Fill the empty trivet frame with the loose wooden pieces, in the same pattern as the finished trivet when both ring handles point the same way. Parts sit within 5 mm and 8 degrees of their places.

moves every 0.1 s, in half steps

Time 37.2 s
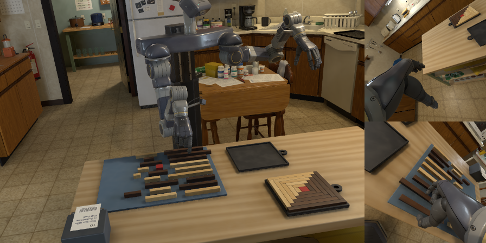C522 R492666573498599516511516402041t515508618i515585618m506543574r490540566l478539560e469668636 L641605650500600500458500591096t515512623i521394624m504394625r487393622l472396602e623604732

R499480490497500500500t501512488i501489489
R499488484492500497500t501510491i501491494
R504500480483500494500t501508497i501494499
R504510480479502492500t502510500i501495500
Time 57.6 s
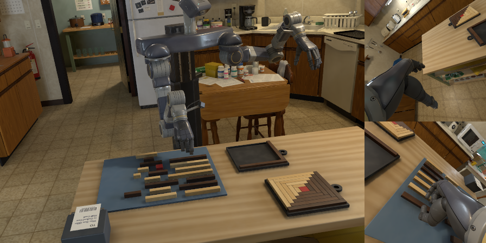C522 R493665556504600501514500401011t517529607i518565608m506544574r490540566l479539560e469668633 L641604650500600500458500591096t515512623i521394624m504394625r487393622l472396602e623604732

hold
R497500500500500500500
hold
R497502500
R500514500
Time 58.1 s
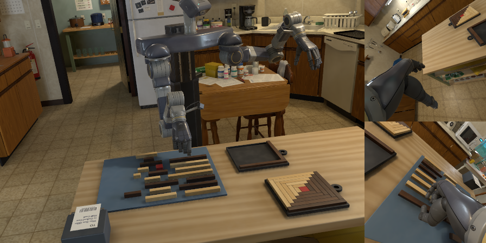C522 R492665556504600501513500401011t517529607i518565608m506544574r490540566l479539560e468668634 L641605650500600500458500591096t515512623i521394624m504394625r487393622l472396602e623604732

R501526499
R500526500
R497518500
R497510500
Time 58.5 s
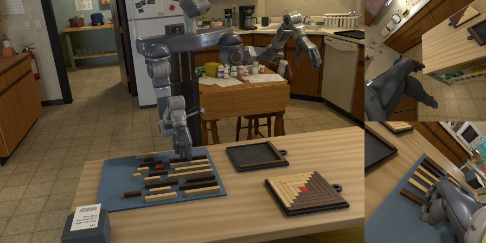C522 R493671556504600501513500401011t517529607i518565608m506544574r490540566l479539560e467669637 L641605650500600500458500591096t515512623i521394624m504394625r487393622l472396602e623604732

R499506501
R499504501
hold
hold
Rt500504500i500495500
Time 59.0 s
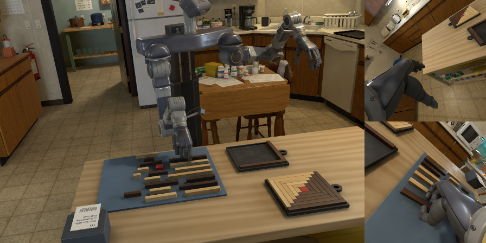C522 R493671556504600501513500401011t517529607i518565608m506544574r490540566l479539560e467669638 L641605650500600500458500591096t515512623i521394624m504394625r487393622l472396602e623604732

Rt500505500
Ri500494500
Ri501494500
Ri501495500
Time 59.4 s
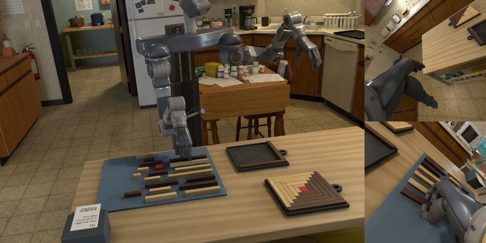C522 R493671556504600500513500401004t517533607i518560609m507544574r490540566l479539560e467669638 L641605650500600500458500591096t515512623i521394624m504394625r487393622l472396602e623604732

Rt500499499i500498499
Rt500501498i500498498m500500497r500500497l501500498
Rl501500497
Rt501504498i501496498m500500497r500500497
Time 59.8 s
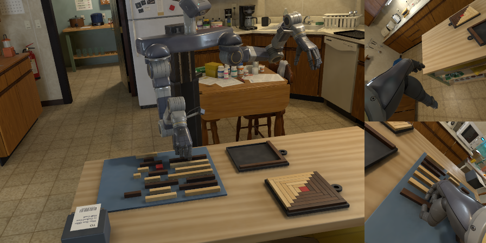C522 R493671556504600501513500401004t517532606i518559608m507544572r490540564l479539558e467669638 L641605650500600500458500591096t515512623i521394624m504394625r487393622l472396602e623604732

Rm500500497r500500497l500500497
Rt501503499m500500497r500500497
R497498500m500500497l500501498
R497492500t500503499m500500497r500501498
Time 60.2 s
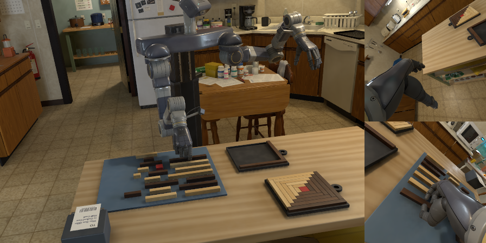C522 R493671556504600501513500401004t518532607i519559608m507544568r490540561l479539555e467669638 L641605650500600500458500591096t515512623i521394624m504394625r487393622l472396602e623604732

R497484500
R499472501l500501499
R501464501
R521470497
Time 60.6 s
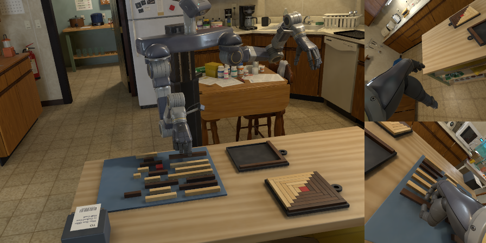C522 R493666556504600501513500401004t518532607i519559608m507544566r490541559l478541554e468668634 L641605650500600500458500591096t515512623i521394624m504394625r487393622l472396602e623604732

R547478492
R578482487501500499500
R600484484500500497500
R608488481
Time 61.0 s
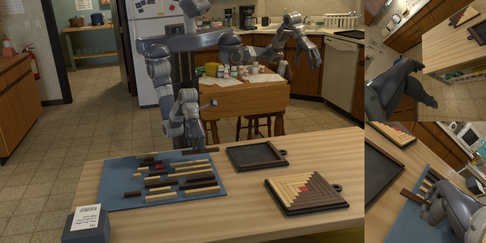C522 R509662553505600501513501401004t518532607i519559608m507544566r490541559l478541554e475665626 L641605650500600500458500591096t515512623i521394624m504394625r487393622l472396602e623604732

R610490480
R608494481
R610496483
R610500483
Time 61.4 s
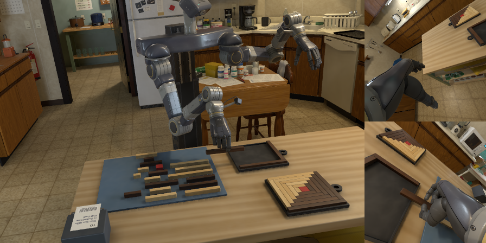C522 R534660549505600501513501401004t518532607i519559608m507544566r490541559l478541554e485658618 L641605650500600500458500591096t515512623i521394624m504394625r487393622l472396602e623604732

R607502483
R600506484500498497500
R590508485
R570510487
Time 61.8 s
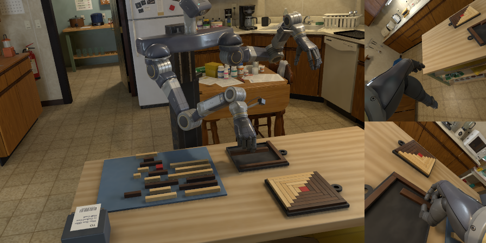C522 R558662545505600502514501401004t518532607i519559608m507544566r490541559l478541554e497649613 L641605650500600500458500591096t515512623i521394624m504394625r487393622l472396602e623604732

R548512490497500497500
R523508495
hold
hold
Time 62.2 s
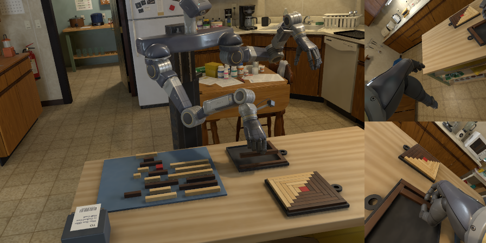C522 R565664544506600501514500401004t518532607i519559608m507544566r490541559l478541554e500646612 L641605650500600500458500591096t515512623i521394624m504394625r487393622l472396602e623604732

R496498501
hold
hold
R498512486501502499500
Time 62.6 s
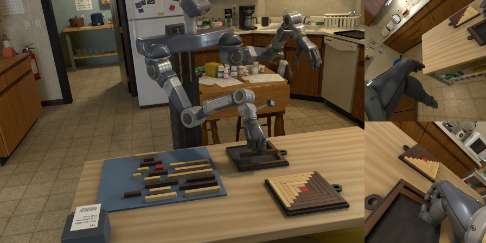C522 R565664544506600501514500401004t518532607i519559608m507544566r490541559l478541554e500646612 L641605650500600500458500591096t515512623i521394624m504394625r487393622l472396602e623604732

R498526472500504497500
R497528479
R499522493
R502514496
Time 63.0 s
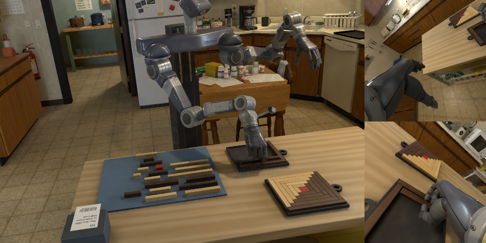C522 R565670539507600501512500401004t518532607i519559608m507544566r490541559l478541554e500646612 L641605650500600500458500591096t515512623i521394624m504394625r487393622l472396602e623604732

R506508495
R506502495
R504500496i500497499r500501500
Rt500501500i500499500r500501500
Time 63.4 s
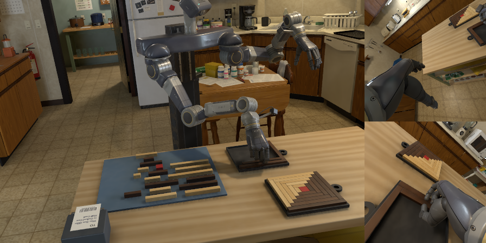C522 R566671538507600501512500401004t517532607i518559608m507544566r490541559l478541554e501645611 L641605650500600500458500591096t515512623i521394624m504394625r487393622l472396602e623604732

R500498500501500499500t500499500i500501500r500499500
Rt500497500i500502500r500499500
R497500500500500500500t500496500i500504500
Rt500497500i499506500m500500502r500500501l500500501
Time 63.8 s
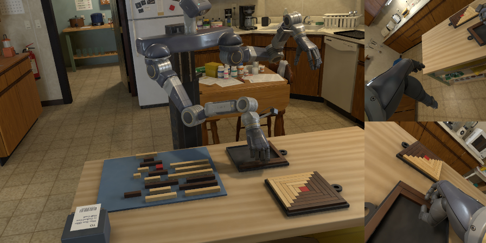C522 R567671538507600501512500401008t517529607i518561608m507544566r490541559l478541554e501645611 L641605650500600500458500591096t515512623i521394624m504394625r487393622l472396602e623604732

hold
Ri499504500
Ri500503500
hold
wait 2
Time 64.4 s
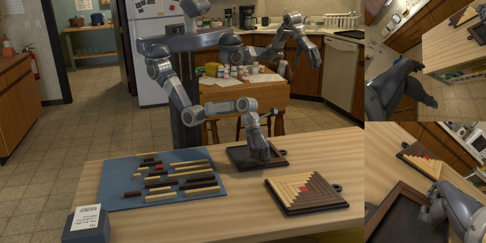C522 R567671538507600501512500401012t517528607i518567608m507544568r490541560l478541555e501645611 L641605650500600500458500591096t515512623i521394624m504394625r487393622l472396602e623604732

R499488501i500500501
R494478500
R475476491i500498500m500500502r500500502l500500501
R450480478m500500504r500500503l501498503
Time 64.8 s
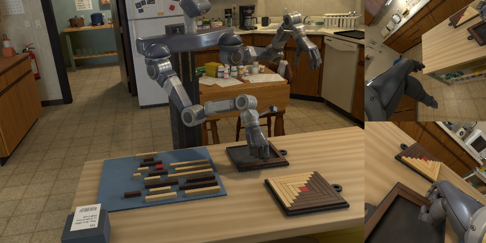C522 R565667537507600501512500401012t517528607i518566608m507544568r490541561l478541555e500644610 L641605650500600500458500591096t515512623i521394624m504394625r487393622l472396602e623604732

R425482466t500501499m500500505r500501503
R404482455501500501500r500500502l501499503
R397484451500500503500m500500502r500500502
R397486451
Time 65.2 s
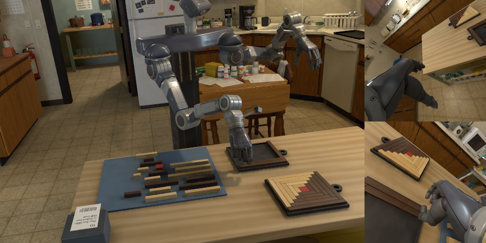C522 R546664527506600501512500401010t517529606i518565608m507544573r490541564l479539558e493647607 L641604650500600500458500591096t515512623i521394624m504394625r487393622l472396602e623604732

R396492452m500500501r500500502l500500501
R396496452501500501500
R394498451500500503500
R397500451
